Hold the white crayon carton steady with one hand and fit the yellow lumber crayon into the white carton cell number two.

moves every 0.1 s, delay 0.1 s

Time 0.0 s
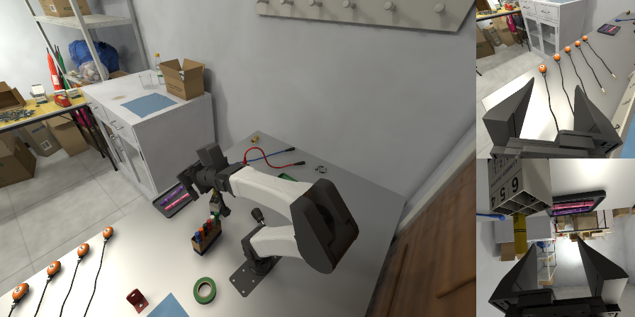C540 R469638378438556556440512421075 L356638252498535594599514497075

hold
R503495499 L501496504499504503500
R507486497499502501500 L502491511496509508500
R515480496495505502500 L505485519494515514500
R524478495491510502500 L508482525493520519500
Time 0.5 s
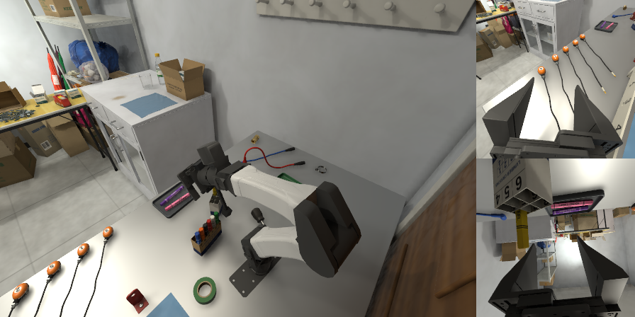C540 R470635377439556556438511422075 L356636254503538592597520489075

R530484495486514503500 L511483528493523522500
R531492493483516503500 L513486529494524523500
R530499493481517504500 L515489529495524524500
R527501492481518505500 L516491529495524524500
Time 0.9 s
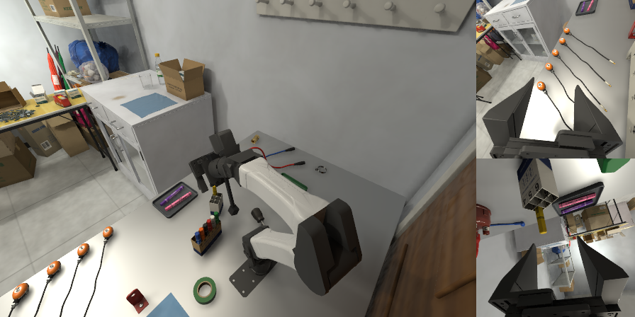C540 R481631375448565555425495434075 L361630265517548586581543459075

R523502492481518506500 L516494529496524525500
R520502492482518506500 L515497528498524525500
R517503492482518507500 L515499529499525525500
R515503491482518508500 L515501529500525524460
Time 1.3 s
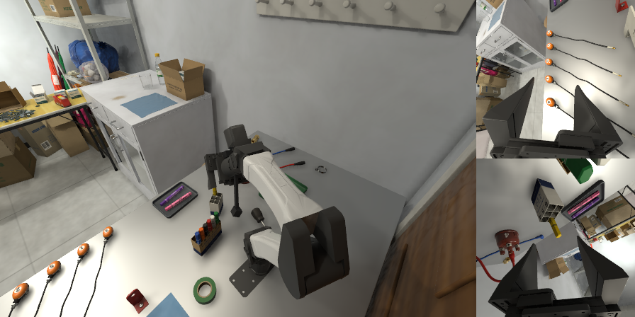C540 R490632372455574550413476457075 L367629276527558577547562437075

R513503491482518508500 L515501531501525524460
R512502492483518508500 L515502533503524525464
R510501493483518509500 L515503535504524525500
R508501493483518509500 L516505537505524524500
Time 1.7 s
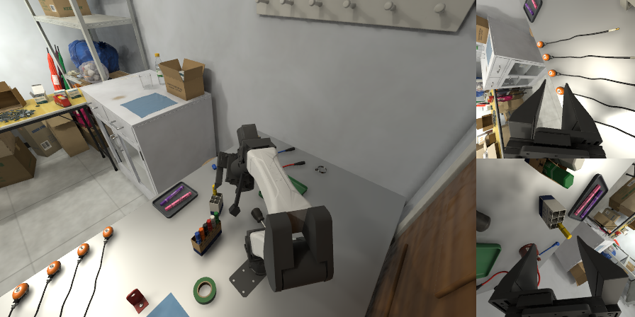C540 R495634369458581542409460486075 L373630287531566569503571430034

R506501494484518509500 L516505540506524524500
R505501495484519510500 L518506542507524524500
R505500496484519510500 L520506544508524523500
R504499497484519510500 L523506546509524523500
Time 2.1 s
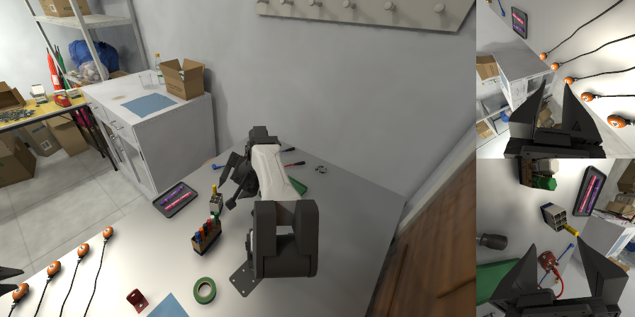C540 R498634366457584535416450518075 L380632302531570565460571442034

R503499498484518511500 L527505549511524523500
R502499499485518511500 L531505551512523523500
R501499500485519511500 L534505553513523521500
R501499501485519511500 L538505554513522520500
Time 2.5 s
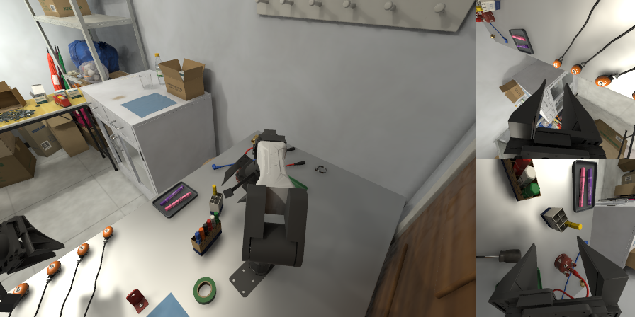C540 R499634366454584528431446547075 L390634321530569565426560470034

R500501501484519512500 L542505553514521519500
R500502501484518512500 L547504551514520518500
R500502502484518512500 L550503549514518516500
R500501503483518512500 L552502547514517514500
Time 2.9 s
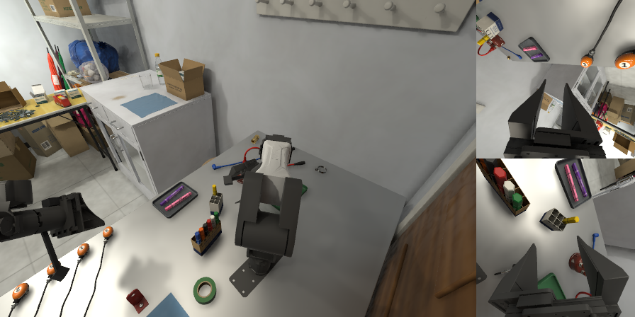C540 R499634366448582524453449572075 L407636340532565569410543502034

R499502504483518512500 L554502544514516513500
R498503505483518512500 L556503541514515512500
R497505505483517512500 L558503538514514510500
R497506506483517513500 L559504536514513509500
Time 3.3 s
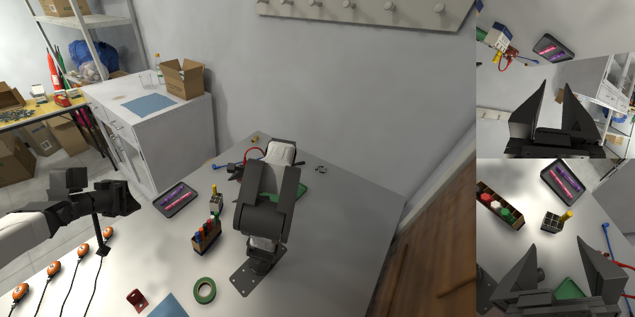C540 R499635368440578520480461590075 L427636356537557574407525527034

R496508506483516512500 L560504535514512508500
R495509505484514511500 L561505533513511507500
R493511504485512510500 L558505529512509506500
R491512503486510509500 L553505524511508505500
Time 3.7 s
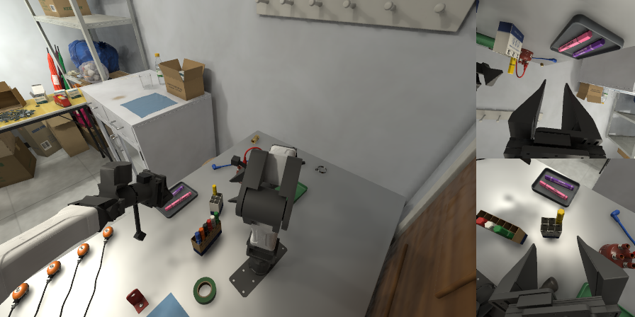C540 R497638370433572516502480598075 L449637369543547577411510544034

R491512501487508508500 L545505519509506503500
R490511499489505506500 L538505516507505502500
R492508499492503504500 L526504511505503501500
R495504499 L513503506
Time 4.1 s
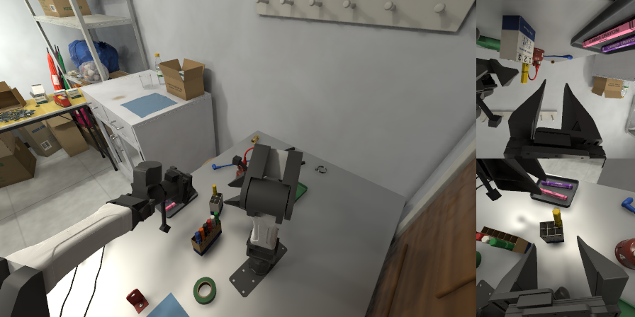C540 R494643371428568512513497599075 L465639376547541578414501551034

L506502502501501501500
hold
L499501502
hold
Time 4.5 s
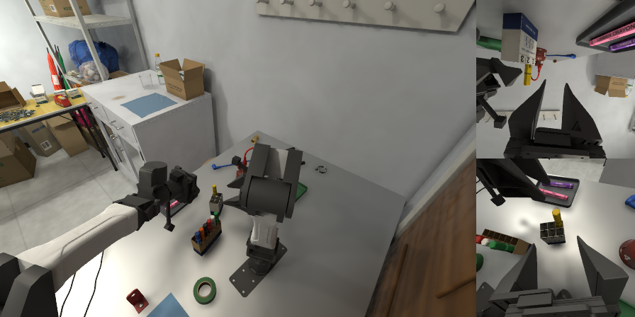C540 R494643371428568511514498599075 L467639376548540578414500552034

hold
R491506498501503504500 L512501499500504499500
R484512496502506506500 L522500498501507497500
R481516495501505505500 L529500497501509496500
R483515498500503503500 L531500496501510496500
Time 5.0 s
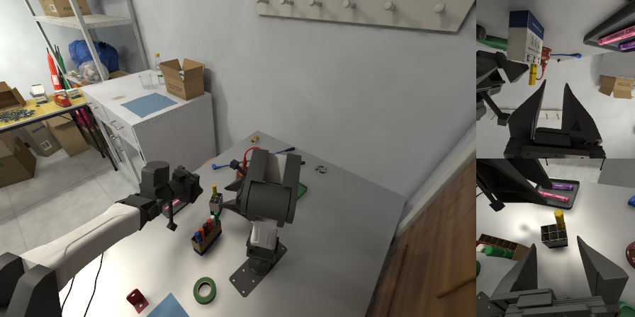C540 R490646369425565515518498598075 L472638376553538576418502557034

R487513500 L530501501500509496500
R490511500500501501500 L528502506500507497500
R494506500 L521503510
L514505509
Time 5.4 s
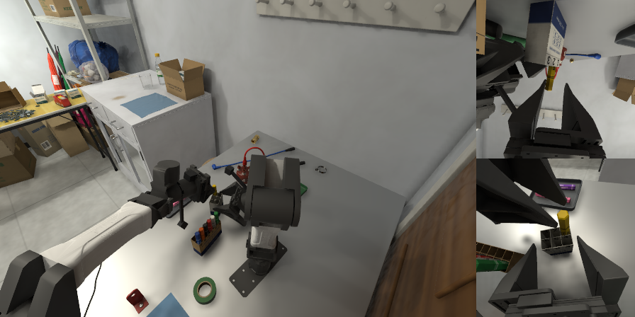C540 R486651370425564517520498598075 L483638377562535570424505565034

L508505506
R499500499 L504504503499500500500
R499500499500500500497
hold
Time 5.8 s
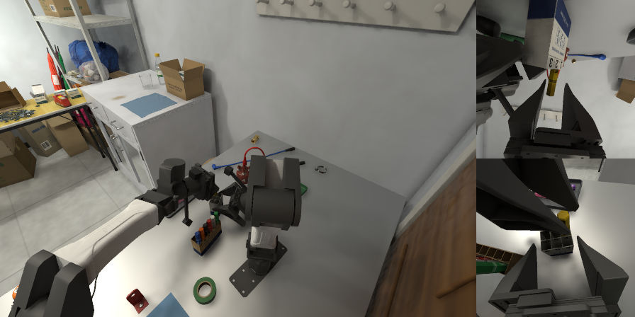C540 R485651370425564517520498598074 L485639379562535570424505565034

R499500499500500500497 L502503499
hold
R499501499500500500497
hold
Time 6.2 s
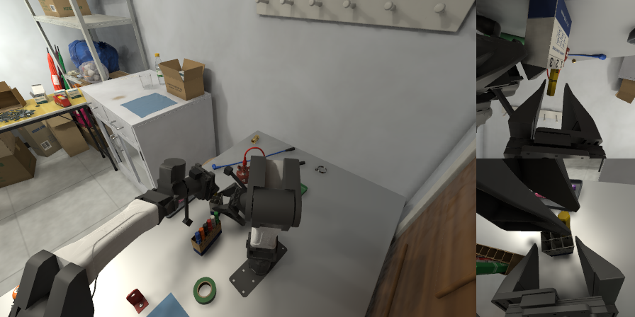C540 R485651370425564517520498598066 L485638379563534570424505565034

R500500500500500500497
R500500500
R500500499500500500497
R500500500
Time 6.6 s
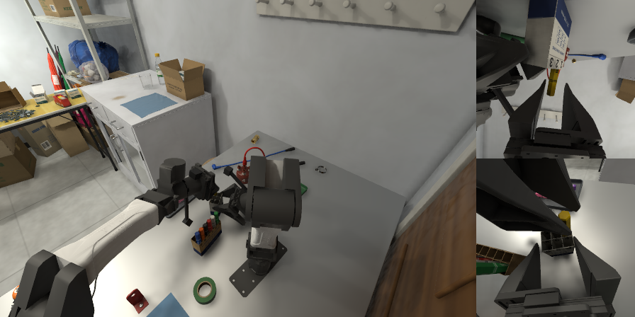C540 R485651370425564517520498598060 L485639379563534570424505565034

R499500499500499500497
hold
R500500500500500500497
hold
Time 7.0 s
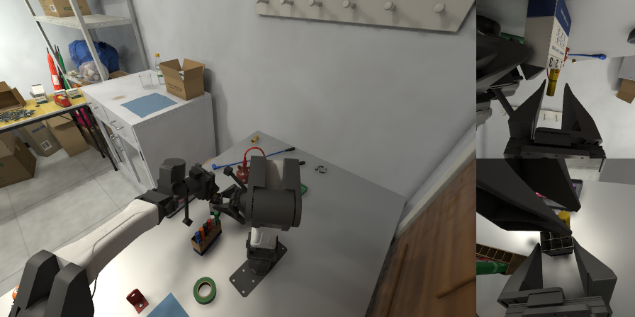C540 R485651370425564517520498598054 L485639379563534570424505565034

R500500500500500500497
hold
R500500500500500500497
hold
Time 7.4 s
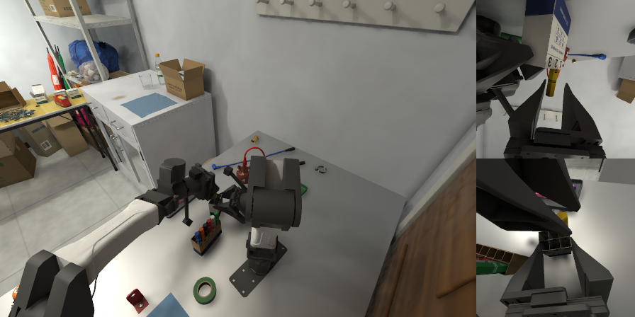C540 R485651370425564517520498598051 L485639379563534570424505565034

R499501499500500500497
R499503500
hold
R501503500499500500500
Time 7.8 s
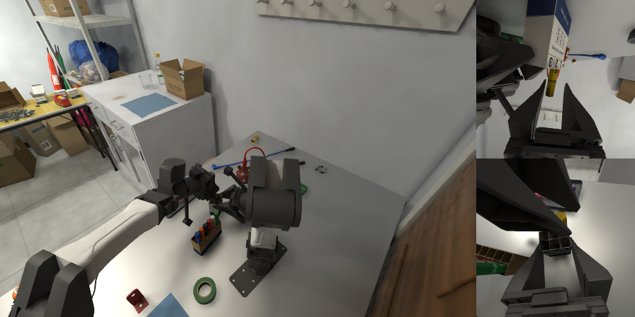C540 R485651370424563517520498598050 L485639379563534570424505565034

hold
hold
R500504498 L504499497500501500493
L506494494501503500500
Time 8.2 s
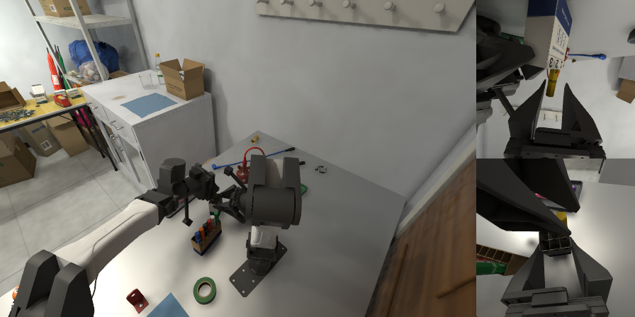C540 R485651370424563517520498598050 L485638379563534570424505565034

L505494495501502500493
L502495497501501500493
L501494499501501500493
L501493499501501500493
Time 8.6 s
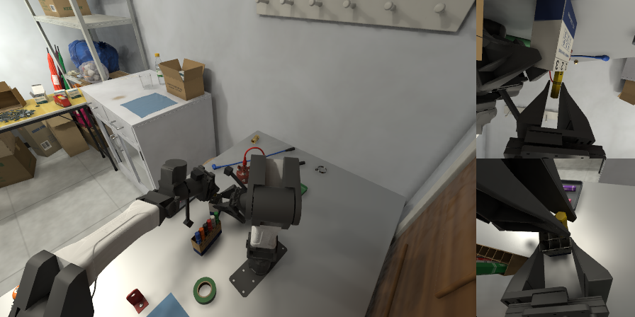C540 R485651370424563517520498598050 L486639378564535569426505567016

L503492499502501499493
hold
L502492500502500499495
L501491500501500500500
L500482500501498500500
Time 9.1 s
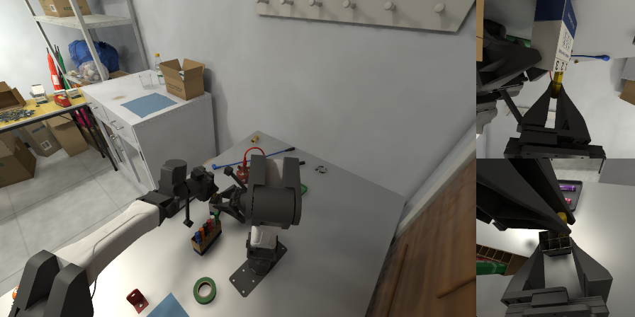C540 R485651370424563517520498598050 L487639377564534569426505567012

L501469501501497500500
L501460501501495499500
L501454501501495499500
L500455501501494499500
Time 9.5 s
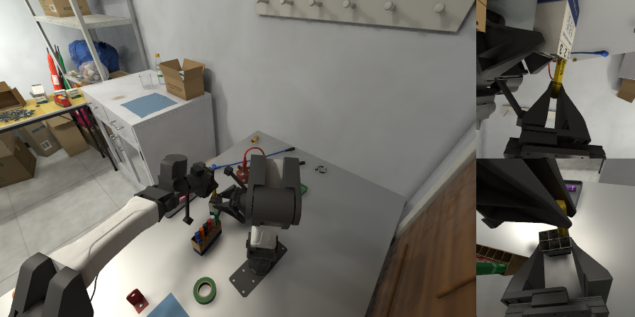C540 R485651370424563517520498598050 L487633378561536571423505564012

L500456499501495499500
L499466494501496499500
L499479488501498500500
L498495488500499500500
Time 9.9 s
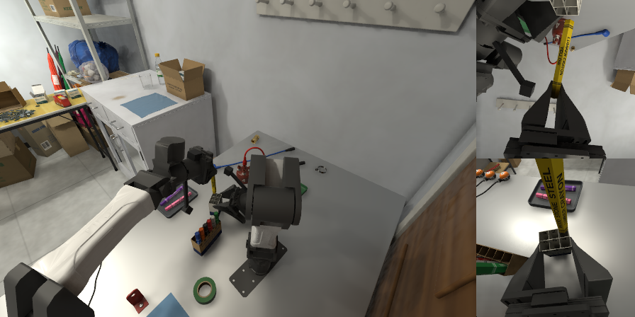C540 R485651370424563517520498598050 L486617377557534575419505559012

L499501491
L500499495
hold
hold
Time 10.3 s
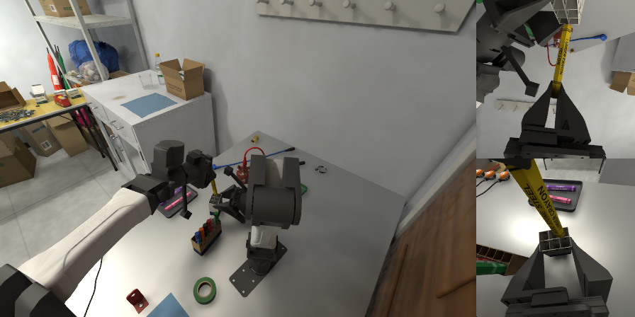C540 R485651370424563517520498598050 L486619373556536574419505558012

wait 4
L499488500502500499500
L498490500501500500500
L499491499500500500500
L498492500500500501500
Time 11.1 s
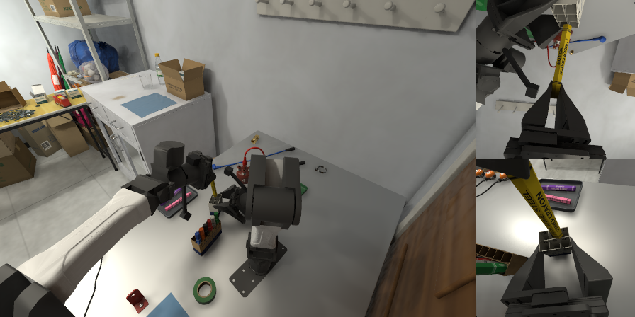C540 R485651370424563517520498598050 L485620373556538574419506558012

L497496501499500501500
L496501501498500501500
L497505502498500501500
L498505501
